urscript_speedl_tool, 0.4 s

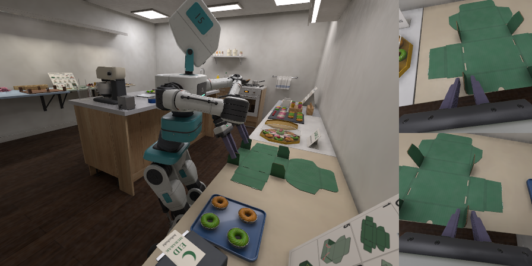R 196 412 829, 44 86 -25, -49 0 -87, 32. L 307 412 1027, 44 86 -25, -50 0 -87, 32. Base. Camera 1290, 1 34 94, 100 -4 0

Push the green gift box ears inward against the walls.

speedl(in_tool([0.000, 0.000, 0.000, 0.00, 0.00, 0.00]), a=5) # right
rq_move(255) # right
speedl(in_tool([0.000, 0.000, 0.000, 0.00, 0.00, 0.00]), a=5) # left
rq_move(255) # left
set_base([0.000, 0.000, 0.000])
